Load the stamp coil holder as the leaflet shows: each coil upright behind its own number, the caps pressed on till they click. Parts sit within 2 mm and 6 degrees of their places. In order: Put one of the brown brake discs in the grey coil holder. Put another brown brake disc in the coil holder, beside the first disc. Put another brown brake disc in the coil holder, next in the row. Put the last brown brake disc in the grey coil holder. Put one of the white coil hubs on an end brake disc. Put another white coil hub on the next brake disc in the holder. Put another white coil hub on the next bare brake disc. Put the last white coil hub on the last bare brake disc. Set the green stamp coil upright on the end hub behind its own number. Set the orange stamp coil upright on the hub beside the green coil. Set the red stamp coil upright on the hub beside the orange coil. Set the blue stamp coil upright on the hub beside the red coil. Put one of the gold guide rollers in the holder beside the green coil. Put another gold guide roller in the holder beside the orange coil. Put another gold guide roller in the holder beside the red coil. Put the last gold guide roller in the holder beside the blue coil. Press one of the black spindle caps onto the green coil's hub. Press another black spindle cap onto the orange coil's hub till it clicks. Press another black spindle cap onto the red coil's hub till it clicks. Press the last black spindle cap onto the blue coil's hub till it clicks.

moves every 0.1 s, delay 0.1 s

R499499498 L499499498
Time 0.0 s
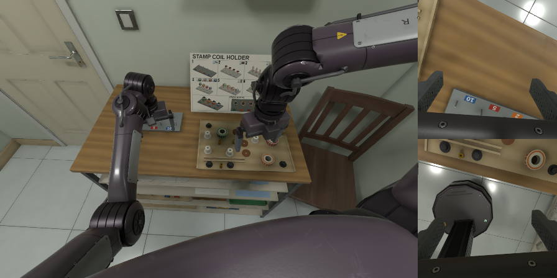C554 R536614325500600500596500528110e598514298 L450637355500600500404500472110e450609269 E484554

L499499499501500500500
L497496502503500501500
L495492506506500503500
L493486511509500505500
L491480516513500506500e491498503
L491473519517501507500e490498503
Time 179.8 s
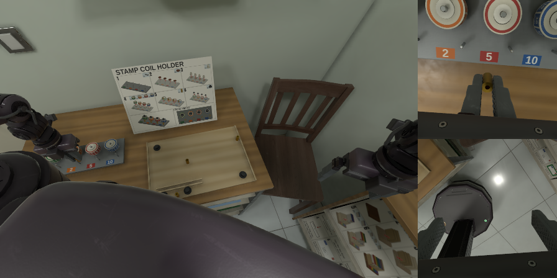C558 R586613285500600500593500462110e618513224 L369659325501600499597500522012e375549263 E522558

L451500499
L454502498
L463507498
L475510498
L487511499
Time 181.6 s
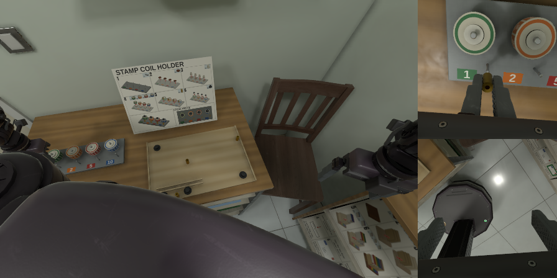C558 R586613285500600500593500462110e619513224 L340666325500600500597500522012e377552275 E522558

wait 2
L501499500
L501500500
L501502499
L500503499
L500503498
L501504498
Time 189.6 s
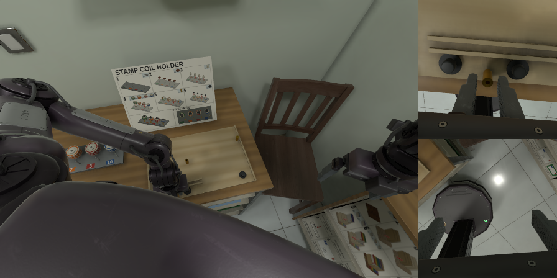C558 R586613284500600500593500462110e618513224 L468676296500600500597500522025e404571314 E522558

L500506499
hold
L499500499
L500500499500500500475
hold
hold
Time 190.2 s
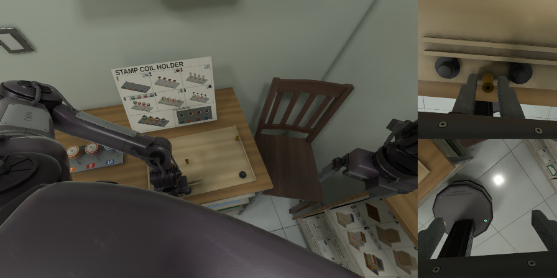C558 R586613284500600500593500462110e618513224 L468678296500600500597500522025e404573314 E522558

hold
hold
hold
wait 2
L499487499
L498474499
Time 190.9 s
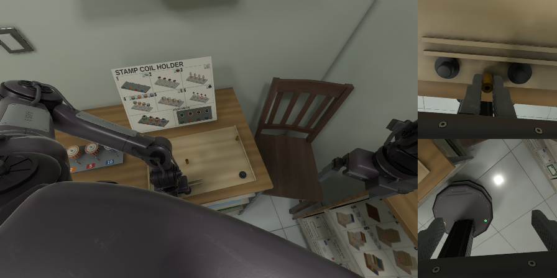C558 R586613284500600500593500462110e618513224 L468678295500600500597500522013e404573314 E522558

L493465501
L484462504
L471469508
L459479512
L452489514
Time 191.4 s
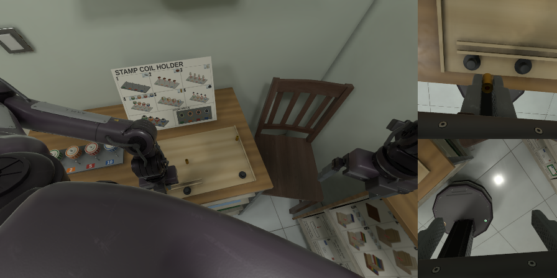C558 R586613284500600500593500462110e618513224 L459660298500600500597500522013e393562307 E522558

L449496515
L448500515
L449500515e482484452
L449500516
L449499515
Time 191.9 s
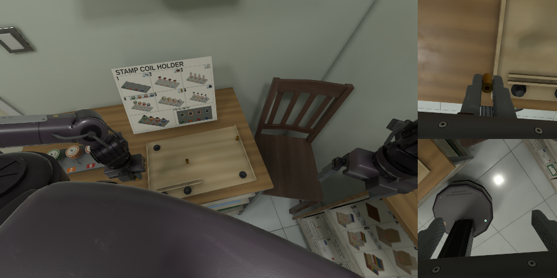C558 R586613285500600500593500462110e618513224 L431659307500600500597500522013e377550278 E522558

L449499515
L449500515
L449500515e499497486
L449499515e499499489
L449499515e500499496
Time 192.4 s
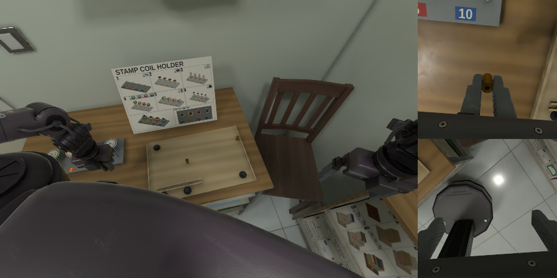C558 R586613285500600500593500462110e618513224 L403659316500600500597500522013e375545264 E522558

L449499515e500499500
L450499515e500502504
L450499515
L451500515
L453502514
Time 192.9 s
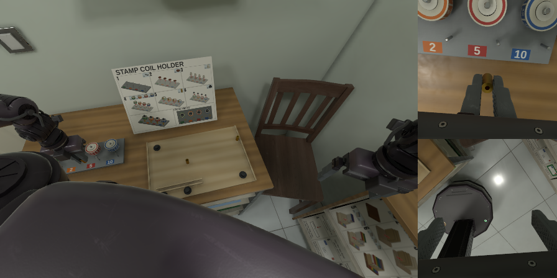C558 R586613285500600500593500462110e618513224 L375659325501600500597499522013e375545264 E522558

L462506511
L473510507
L485512503
L495511500
L500506499
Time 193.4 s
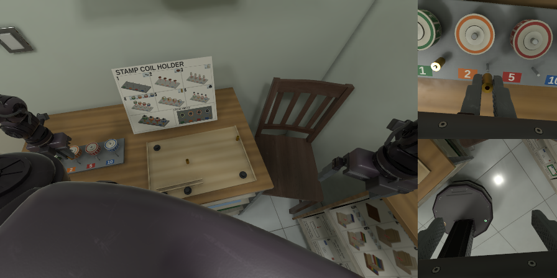C558 R586613284500600500593500462110e619513224 L359664330500600500597500522013e377547273 E522558

hold
L501499498
hold
hold
hold
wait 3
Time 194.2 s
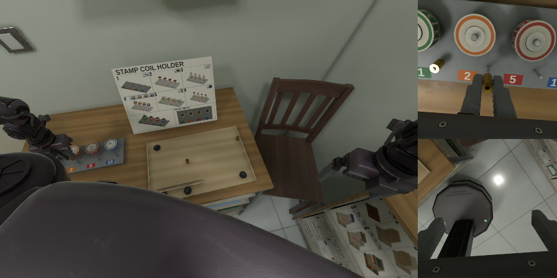C558 R586613285500600500593500462110e619513224 L359665330500600500597500522013e377547274 E522558

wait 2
L501500499
L502502499
L501504498
L500505499
L501505499
L501504499
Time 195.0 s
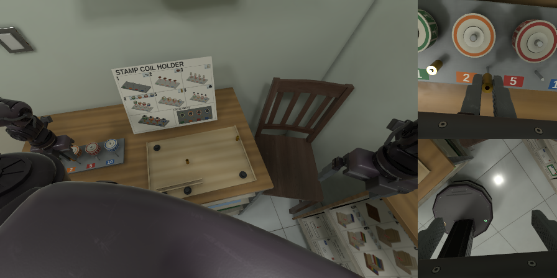C558 R586613285500600500593500462110e619513224 L360668330500600500597500522013e377548276 E522558

L500504499
L500504499
L501504498
L501505499
L501505499
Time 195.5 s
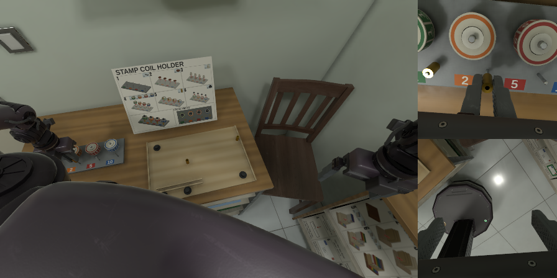C558 R586613285500600500593500462110e619513224 L360671330500600500597500522013e377549277 E522558

L500504499
L500504499
L500504499
L501505499
L501505499
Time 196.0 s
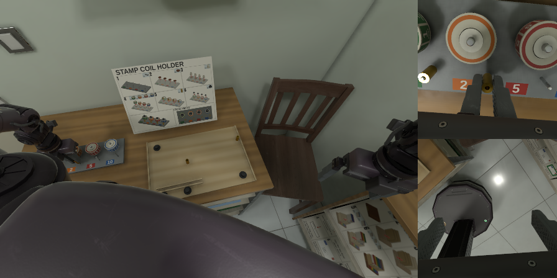C558 R586613285500600500593500462110e619513224 L360674330500600500597500522013e378550280 E522558

L500505499
L500504499
L501503499500500500513
hold
hold
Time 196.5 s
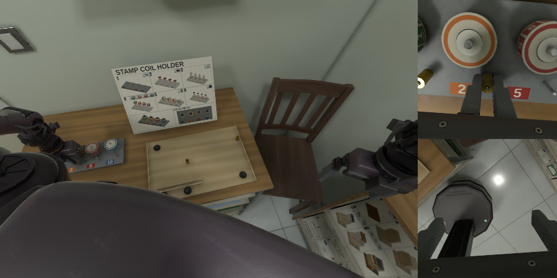C558 R586613285500600500593500462110e619513224 L360677330500600500597500522013e379551282 E522558

hold
hold
hold
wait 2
L500487498
L501475498
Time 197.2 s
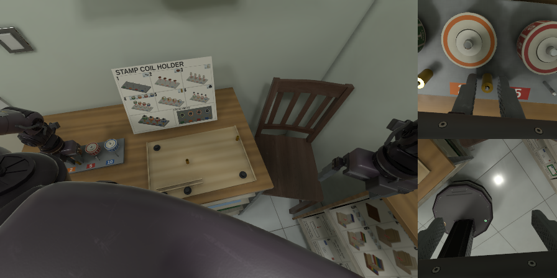C558 R586613284500600500593500462110e619513224 L360676330500600500597500522026e379551282 E522558

L504471499e495494482
L510473499e495496481
L523479499
L537486499
L547492500
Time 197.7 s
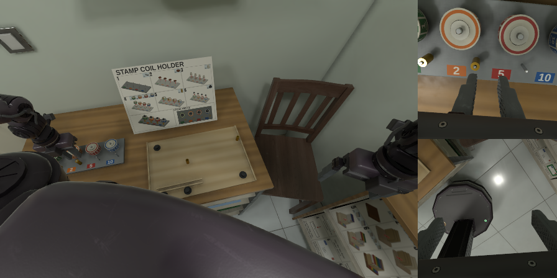C558 R586613285500600500593500462110e619513225 L367663330500600500597500522026e376548272 E522558

L551496500
L552499500
L552500499
L552499499
L551499500
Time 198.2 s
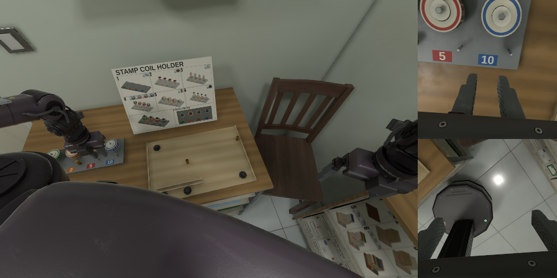C558 R586613285500600500593500462110e618513224 L395662330500600500597500522026e376547273 E522558

L552499500
L553499499
L552499499
L551499499
L552499500
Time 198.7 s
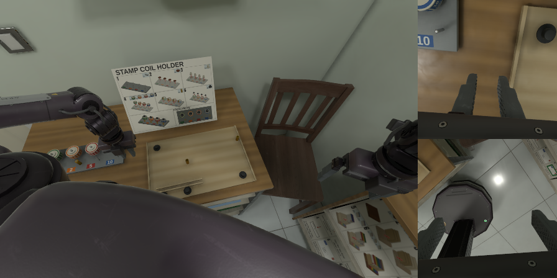C558 R586613285500600500593500462110e618513224 L423662331500600500597500522026e379551284 E522558

L552499500
L552499500
L551499500e528512539
L551500499e531510539
L551500500e534510537
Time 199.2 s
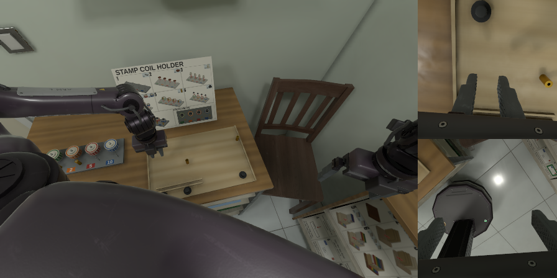C558 R586613284500600500593500462110e618513224 L451662331500600500597500522026e389558303 E522558

L550503499e538512535
L547507500
L536514499
L523520499
L510519499
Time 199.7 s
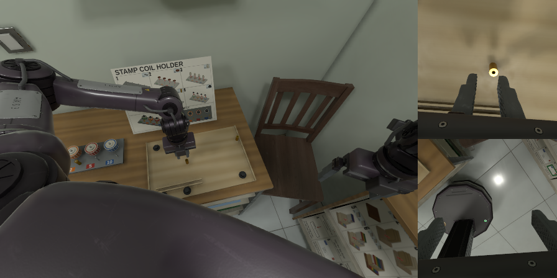C558 R586613284500600500593500462110e618513224 L474666331500600500597500522026e407564319 E522558

L503514499
L499507499
hold
hold
hold
